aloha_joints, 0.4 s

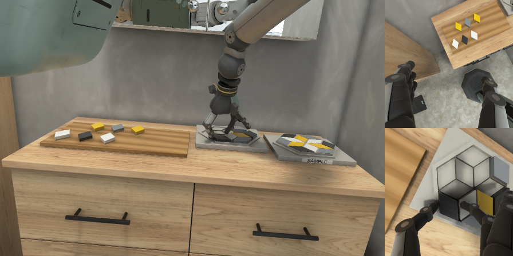R joints 99 46 -128 89 -44 -6 -167, 633 -333 49, 32 1 -95, 47 -87 15, 44, tips 0 -32 145, 23 101 130, 0 30 146, -23 101 131. L joints -53 107 85 144 -84 10 -138, 426 264 333, 41 -13 -90, -51 -85 -11, 126, tips 0 76 145, 23 -74 147, 0 -74 147, -23 -74 147. Torso joints 817. Base. Camera -208 -209 315, 96 -4 -29, -2 -100 7
[-0.921, 1.875, 1.487, 2.519, -1.461, 0.181, -2.407, 1.00, 0.000, 0.076, 0.145, 0.023, -0.074, 0.147, 0.000, -0.074, 0.147, -0.023, -0.074, 0.147, 1.721, 0.804, -2.239, 1.553, -0.767, -0.100, -2.906, 0.35, 0.000, -0.032, 0.145, 0.023, 0.101, 0.130, 0.000, 0.030, 0.146, -0.023, 0.101, 0.131, 0.817, 0.000, 0.000, 0.000]

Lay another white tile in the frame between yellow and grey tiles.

[-0.922, 1.874, 1.486, 2.518, -1.461, 0.180, -2.409, 1.00, 0.000, 0.076, 0.145, 0.023, -0.074, 0.147, 0.000, -0.074, 0.147, -0.023, -0.074, 0.147, 1.749, 0.767, -2.193, 1.629, -0.831, -0.136, -2.796, 0.41, 0.000, -0.036, 0.145, 0.023, 0.103, 0.129, 0.000, 0.034, 0.146, -0.023, 0.103, 0.129, 0.817, 0.000, 0.000, 0.000]
